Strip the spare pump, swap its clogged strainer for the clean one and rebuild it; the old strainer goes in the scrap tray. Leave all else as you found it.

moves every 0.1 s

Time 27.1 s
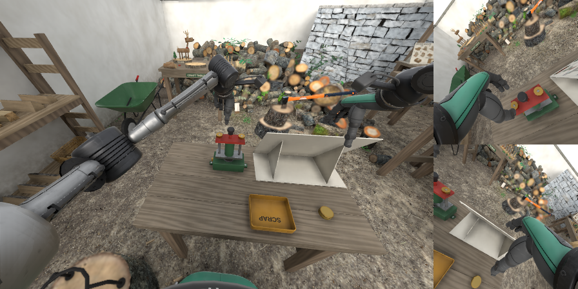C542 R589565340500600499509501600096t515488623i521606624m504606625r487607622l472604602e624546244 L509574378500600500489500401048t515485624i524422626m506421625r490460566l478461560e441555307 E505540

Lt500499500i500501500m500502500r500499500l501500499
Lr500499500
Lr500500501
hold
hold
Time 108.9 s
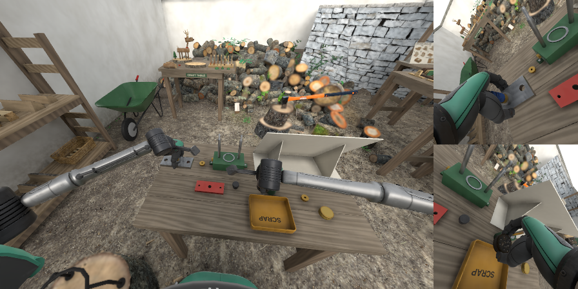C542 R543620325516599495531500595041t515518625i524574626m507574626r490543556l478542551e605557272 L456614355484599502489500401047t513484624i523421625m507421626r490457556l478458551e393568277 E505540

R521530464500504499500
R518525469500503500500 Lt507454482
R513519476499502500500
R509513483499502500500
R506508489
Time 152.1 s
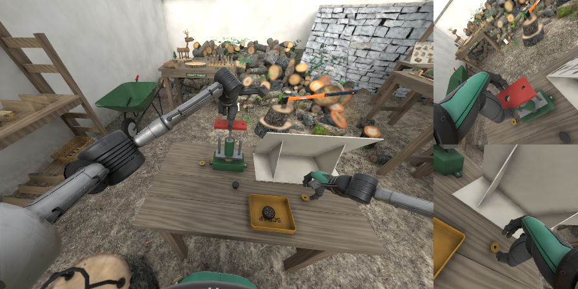C542 R593635329500600500510500599042t515519625i524575625m506575625r490540567l478539560e625544238 L513582378500600500489500401047t514483625i524421625m506421625r490458556l478458551e443557306 E505540

R501503499 L502501501
L501500501
R500500499
hold
hold
hold
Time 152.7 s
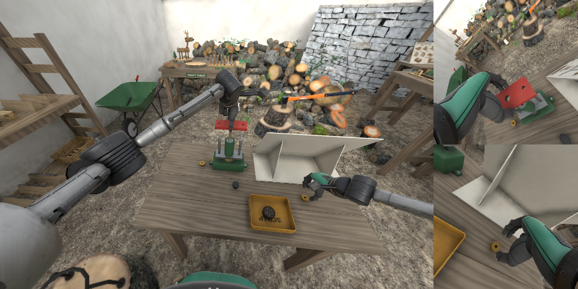C542 R593636329500600500510500599042t515519625i524575625m506575625r490540567l478539560e625544239 L513583379501600500489500401047t514483625i524421625m506421625r490458556l478458551e443557306 E505540

L500497499
hold
L500501500501500499500
L500505500501499499500
L500510500
L500512499
L500518499
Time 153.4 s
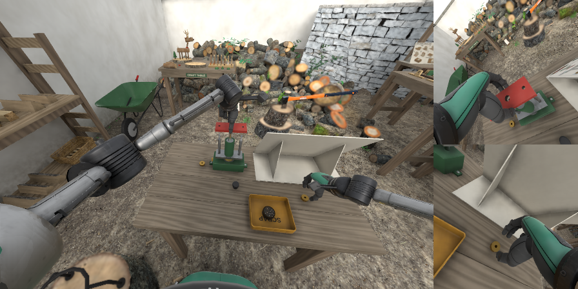C542 R593636329500600500510500599042t515519625i524575625m506575625r490540567l478539560e625544239 L514587379501600501490501401047t514483625i524421625m506421625r490458556l478458551e443559305 E505540

L500522499
L499516499
R500500500
Lt504453481m500525493r500499499
hold
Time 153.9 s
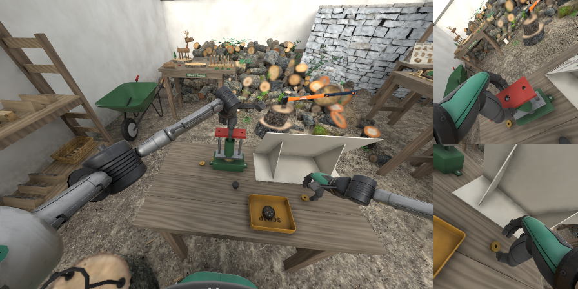C542 R593636329500600500510500599042t515519625i524575625m506575625r490540567l478539560e625544239 L513593379501600501490501401047t514483624i524421625m506421625r490458556l478458551e443562304 E505540

hold
L500496499
L500493499
L500493499
hold
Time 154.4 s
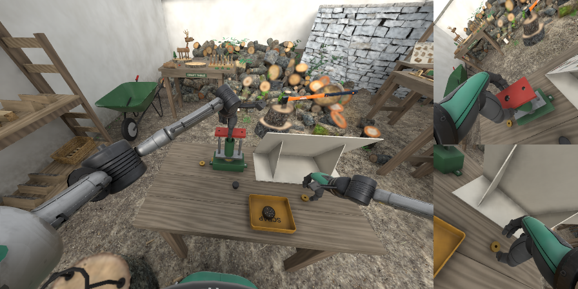C542 R593636329500600500510500599042t515519625i524575625m506575625r490540567l478539560e625544239 L513592378501600501490501401047t513483624i524421625m507420626r490457556l478458551e442562304 E505540

L500496498
Lt507454481i496526494m499526491
L500500498
L500504499
hold
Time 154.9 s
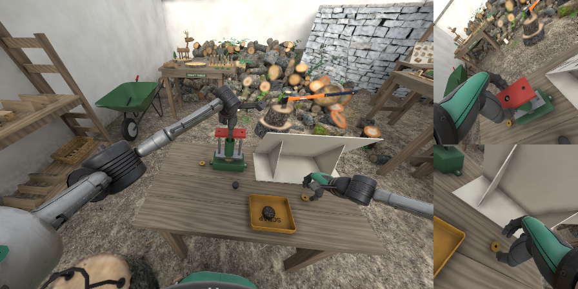C542 R593636329500600500510500599042t515519625i524575625m506575625r490540567l478539560e625544239 L513593378501600501490501401047t513483624i523421625m507420626r490457556l478458551e442562304 E505540

hold
hold
L500496499
L500493499t507453481i498525494
hold
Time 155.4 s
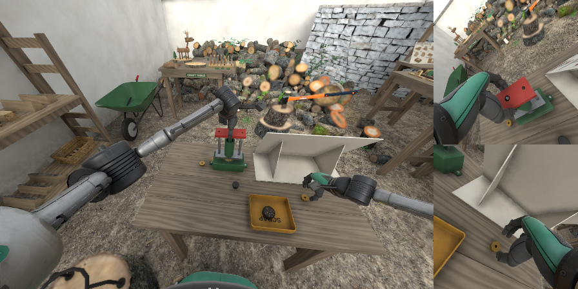C542 R593636329500600500510500599042t515519625i524575625m506575625r490540567l478539560e625544239 L513593378501600501490501401047t514483624i523421625m507421626r490457556l478458551e442562304 E505540

L500494499
hold
hold
L499500499
L499504499
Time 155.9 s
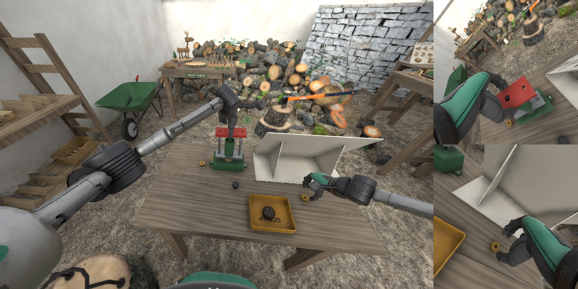C542 R593636329500600500510500599042t515519625i524575625m506575625r490540567l478539560e625544239 L513592378501600501490501401047t515483624i523421625m507421626r490457556l478458551e442562304 E505540

hold
L500500499
hold
hold
L500496499
L500493499
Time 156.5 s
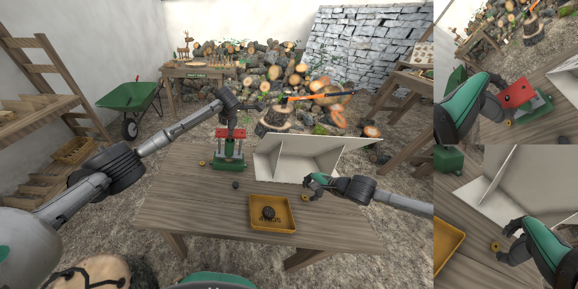C542 R593636329500600500510500599042t515519625i524575625m506575625r490540567l478539560e625544239 L513593378501600501490501401047t515483624i523421625m507421625r490457556l478458551e442563304 E505540

L500493500
hold
L499496500
L499496501
L499500501
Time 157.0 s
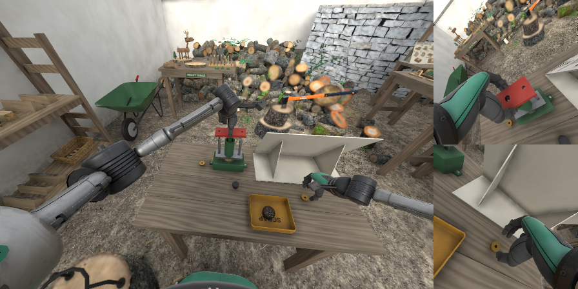C542 R593636329500600500510500599042t515519625i524575625m506575625r490540567l478539560e625544239 L513592378501600501490501401047t515483624i523421625m507421625r490457556l478458551e442562304 E505540

L500503500
L500504499
hold
hold
L500496499
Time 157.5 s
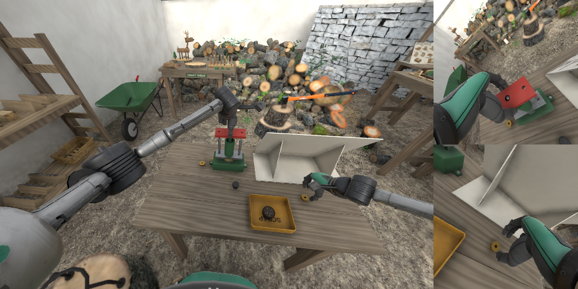C542 R593636329500600500510500599042t515519625i524575625m506575625r490540567l478539560e625544239 L513593378501600501490501401047t515483624i523421625m507421625r490457556l478458551e442563304 E505540

L500493500
L501492500
hold
hold
L500497499
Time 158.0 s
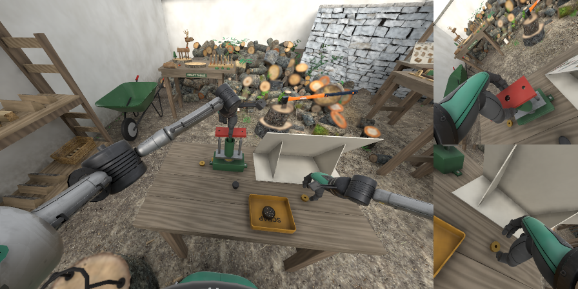C542 R593636329500600500510500599042t515519625i524575625m506575625r490540567l478539560e625544239 L513592378501600501490501401047t515483624i523421625m507421625r490457556l478458551e442562304 E505540

L500501500
L500504500
L500504499
hold
hold
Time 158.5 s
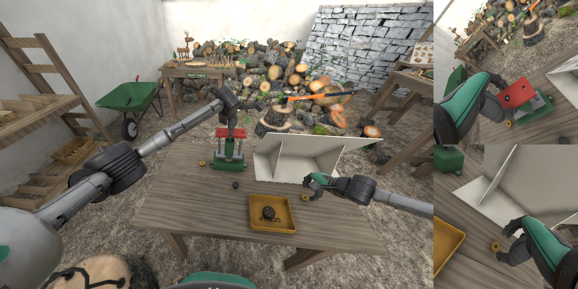C542 R593636329500600500510500599042t515519625i524575625m506575625r490540567l478539560e625544239 L513593378501600501490501401047t515483624i523421625m507421625r490457556l478458551e443563304 E505540

hold
L500496499
L500493499
L500493500500500499500
Le498495501
L499496500
